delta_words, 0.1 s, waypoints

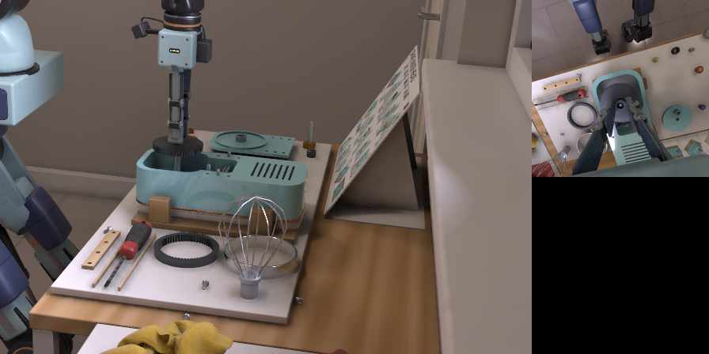R -127 470 1456, -1 100 1, 15 0 99, 25. Base. Camera 1366, 2 35 93, 100 -6 0

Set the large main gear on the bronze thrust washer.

R down 3 tipnear 1 close 5 B500500500
